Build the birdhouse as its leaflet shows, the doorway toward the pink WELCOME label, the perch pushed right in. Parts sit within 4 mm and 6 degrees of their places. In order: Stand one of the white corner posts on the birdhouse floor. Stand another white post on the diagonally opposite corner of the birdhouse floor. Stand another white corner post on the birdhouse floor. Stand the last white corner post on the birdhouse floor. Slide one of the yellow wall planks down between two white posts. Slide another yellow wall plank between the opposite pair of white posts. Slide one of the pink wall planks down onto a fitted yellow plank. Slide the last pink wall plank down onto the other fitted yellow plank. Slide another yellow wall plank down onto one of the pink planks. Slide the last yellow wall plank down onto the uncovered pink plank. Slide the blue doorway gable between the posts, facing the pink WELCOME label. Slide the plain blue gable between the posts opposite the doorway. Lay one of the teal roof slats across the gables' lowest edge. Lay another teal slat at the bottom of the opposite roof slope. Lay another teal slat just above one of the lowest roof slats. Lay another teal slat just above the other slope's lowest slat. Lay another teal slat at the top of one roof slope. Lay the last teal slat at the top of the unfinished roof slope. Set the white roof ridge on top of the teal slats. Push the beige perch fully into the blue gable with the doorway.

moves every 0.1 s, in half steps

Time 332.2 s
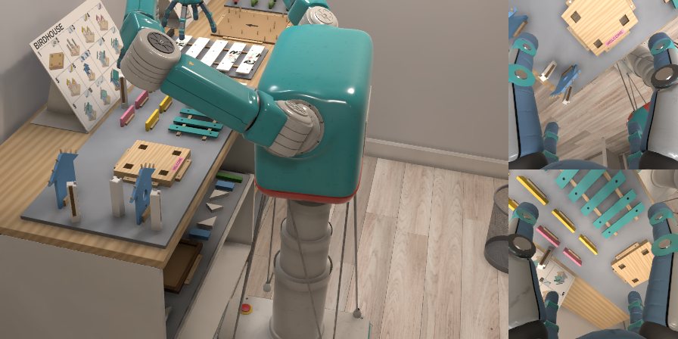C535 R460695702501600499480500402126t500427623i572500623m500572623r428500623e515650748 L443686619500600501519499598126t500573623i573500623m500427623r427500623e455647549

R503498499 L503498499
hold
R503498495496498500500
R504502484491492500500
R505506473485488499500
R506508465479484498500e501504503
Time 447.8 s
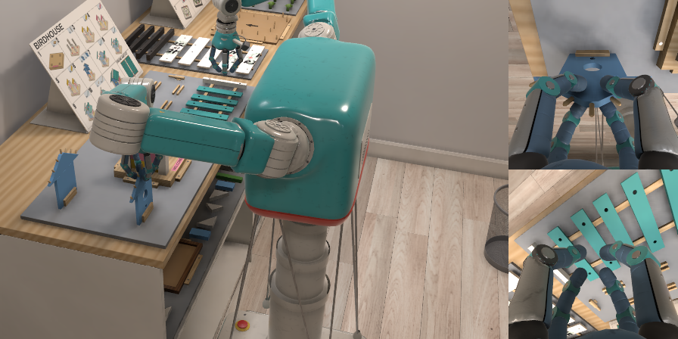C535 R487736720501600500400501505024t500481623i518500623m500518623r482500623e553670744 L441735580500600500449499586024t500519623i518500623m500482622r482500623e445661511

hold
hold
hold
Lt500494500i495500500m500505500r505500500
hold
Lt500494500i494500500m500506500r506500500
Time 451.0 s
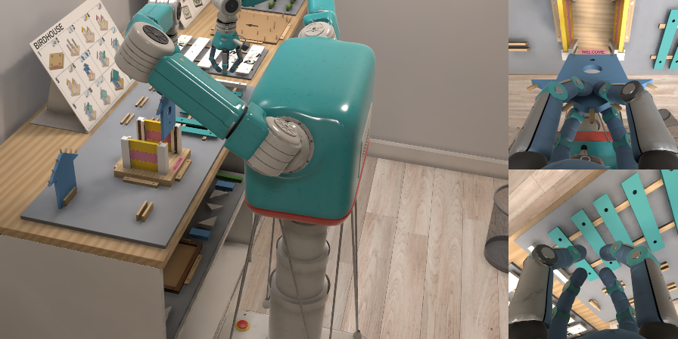C535 R487736720501600500400501505024t500481623i518500623m500518623r482500623e553669744 L452706630500600501449499586008t500510623i510500622m500488623r488500623e451647558

L503498499
hold
L503500499
L503504499499502497500
L504510500
L502514501
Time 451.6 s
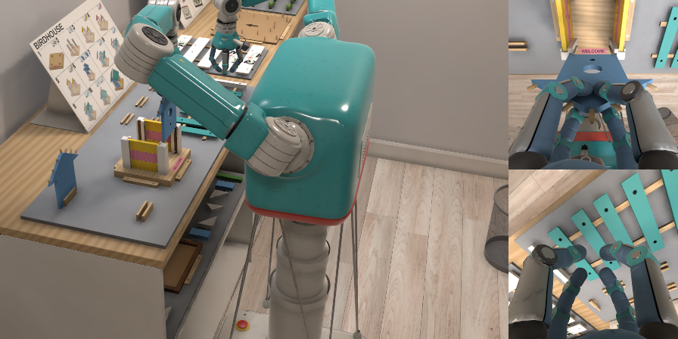C535 R487736720501600500400501505024t500481623i518500623m500518623r482500623e553669744 L452708630501600500449500586008t500510623i510500622m500488623r488500623e450648558

L502522501
L503536499m499523485r524500484
L503548499
L503556499
L503556499m499523485
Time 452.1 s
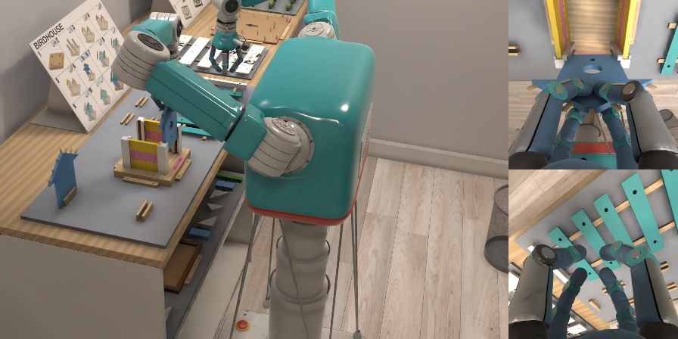C535 R487736720501600500400501505024t500481623i518500623m500518623r482500623e553669744 L452719630501600500449500586008t500510623i510500622m500488623r488500623e448653559

L503556499m499523485
L503548499m499523485
L503536499m499523485
L500520500m499523485
L500506500501500498500m498523485
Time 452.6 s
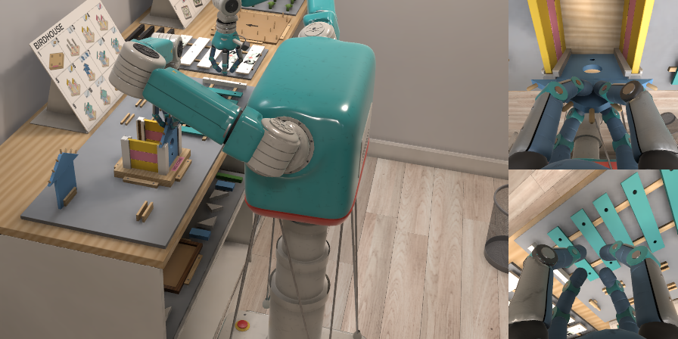C535 R487736720501600500400501505024t500481623i518500623m500518623r482500623e553669744 L452731630501600500449500586008t500510623i510500622m500488623r488500623e446659560

Lm498523485
Lm498523485
L503498499m498523485
Lt500492496i488500494m499512494r513500494
Lt500501500i499500500m500501500r501500500
Lt500502500i501500500m500499500r499500500
Lt500502500i503500500m500497500r498500500
Lt500503499i503500499m500497499r497500499
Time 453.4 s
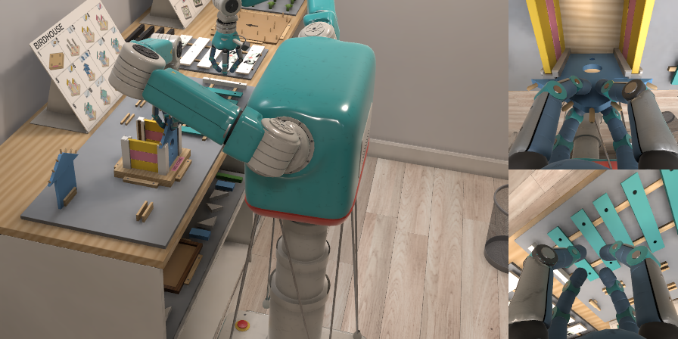C535 R487736720501600500400501505024t500481623i518500623m500518623r482500623e553669744 L452731630502600501449500586013t500513623i513500623m500486623r486500624e446659560

Lt500506499i507500499m500494499r494500499
Lt500507500i507500500m500493500r493500500
Lm500496500r495500500
Lt500502501i502500501m500498501r498500501
hold
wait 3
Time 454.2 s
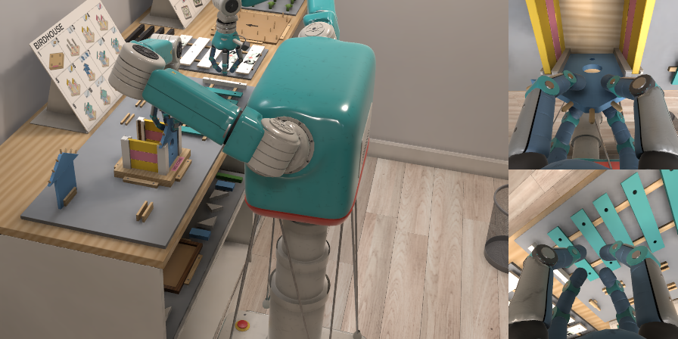C535 R487736720501600500400501505024t500481623i518500623m500518623r482500623e553669744 L452731630502600501449500586027t500520623i520500623m500480623r480500624e446659560

L500480500t500503500i503500500m500498500r497500500
L500462500
L497442496
L490430493
L463426477499500502500m500499500
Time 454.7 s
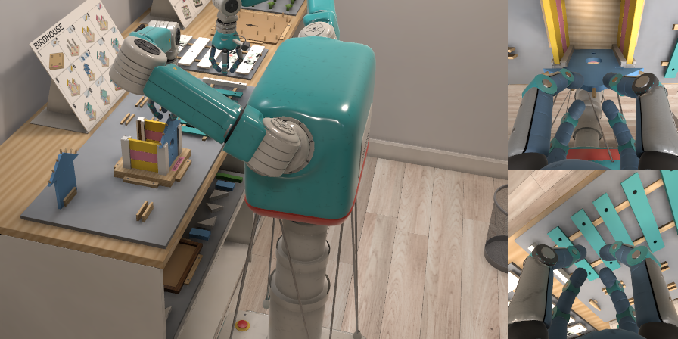C535 R487736720501600500400501505024t500481623i518500623m500518623r482500623e553669744 L451720629502600501449500586031t500523623i522500623m500478623r477500624e447655558

L435432460
L413450447
L400472440e489502447
L395490438
L396500436501500503500
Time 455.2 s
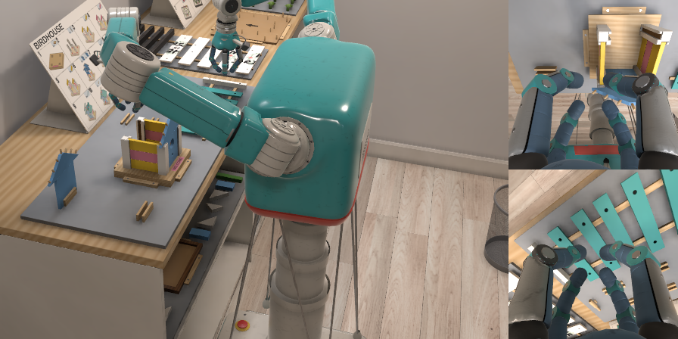C535 R487736720501600500400501505024t500481623i518500623m500518623r482500623e553669744 L428710616501600501449500586032t500523623i523500623m500477623r477500624e445653545

L396510436
L396516436
L398526439
L402536441499498502500
L418544449
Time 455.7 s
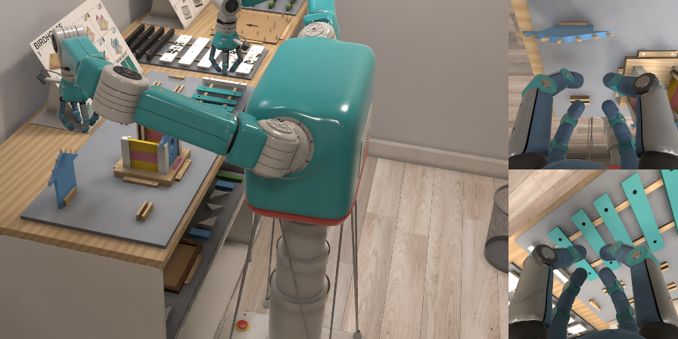C535 R487736720501600500400501505024t500481623i518500623m500518623r482500623e553669744 L400716599500600501449499586032t500523623i523500623m500477623r477500624e441662538

L437548461
L463544477
L483534489
L496516496
L501504498
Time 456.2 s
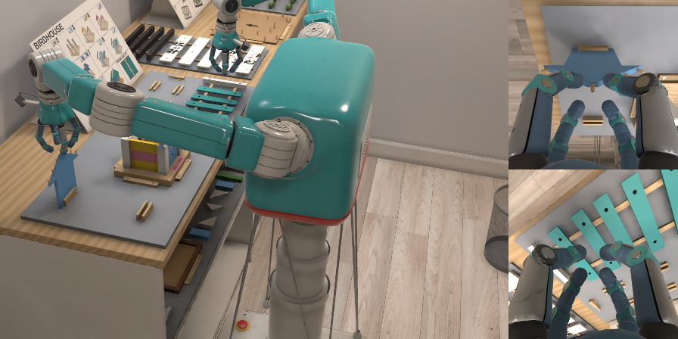C535 R487736720501600500400501505024t500481623i518500623m500518623r482500623e553669744 L390726593500600501449499586032t500523623i523500623m500477623r477500624e439669538

hold
hold
L502508501t500497499i496500499m500504499r504500498
L502520501t500493497i491500496m500509496r510500496
L502530501500502500500t500498499i497500499m500503499r504500499
